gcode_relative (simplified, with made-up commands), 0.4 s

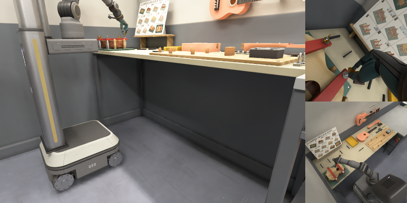R 547 210 938, 0 -1 -100, 99 17 0, 4, tips 13 27 104, 13 49 105, 6 38 52. Base. Camera -286 -1228 877, 58 74 -32, 78 -62 -1

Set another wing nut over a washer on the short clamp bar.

G91 G1 X0.5 Y-2.1 Z-0.5 A0.0 B0.0 C0.0 S0.0
M100 (thumb) 1.0 0.4 0.1
M100 (index) -0.1 1.3 0.6
